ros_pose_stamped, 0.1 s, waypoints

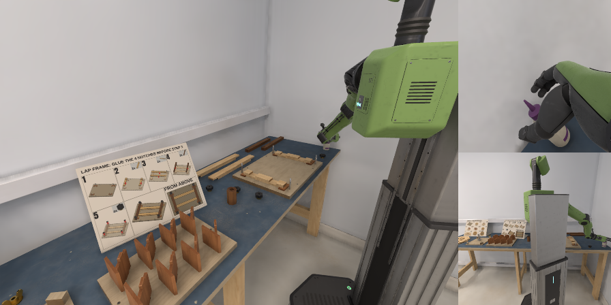R -48 -832 104, 9 -93 -35, -100 -10 -1, 65, tips 15 6 124, 24 87 126, 7 87 125, -10 40 66. Base. Camera 425 678 567, 15 -92 -37, -99 -16 -3
pose: {position: {x: -0.0476, y: -0.8318, z: 0.1036}, orientation: {x: 0.608, y: -0.553, z: 0.424, w: 0.381}}
gripper: {position: 0.0654}
thumb: {thumb_x: 0.0151, thumb_y: 0.0065, thumb_z: 0.1244}
index: {index_x: 0.0240, index_y: 0.0871, index_z: 0.1255}
middle: {middle_x: 0.0067, middle_y: 0.0868, middle_z: 0.1252}
ring: {ring_x: -0.0100, ring_y: 0.0400, ring_z: 0.0658}
base: {forward: 0.0000, left: 0.0000, turn_left: 0.000}

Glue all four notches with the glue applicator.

pose: {position: {x: -0.0476, y: -0.8322, z: 0.0784}, orientation: {x: 0.608, y: -0.547, z: 0.428, w: 0.384}}
gripper: {position: 0.0651}
thumb: {thumb_x: 0.0152, thumb_y: 0.0062, thumb_z: 0.1244}
middle: {middle_x: 0.0066, middle_y: 0.0869, middle_z: 0.1252}
ring: {ring_x: -0.0100, ring_y: 0.0404, ring_z: 0.0643}
